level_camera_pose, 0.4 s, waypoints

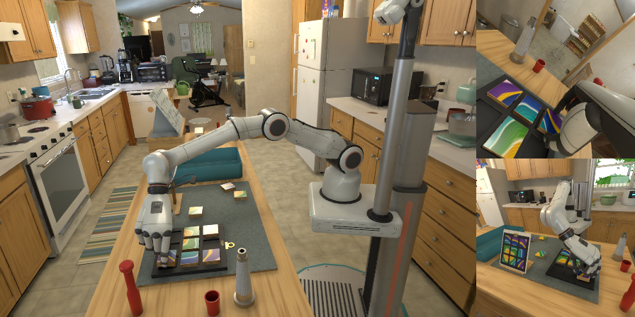R -260 637 758, -6 100 -1, 11 -1 -99, 31, tips 21 31 177, 21 103 178, 9 64 89, -14 60 80, -31 60 72. Base. Camera 694, -2 38 92, 100 5 0
R435659439494600499511499401031t500500500i500500500m500500500r500500500l500500500 B500500500

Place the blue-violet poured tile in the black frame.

R435660439494600499511499401016t501510498i501490498l501500500
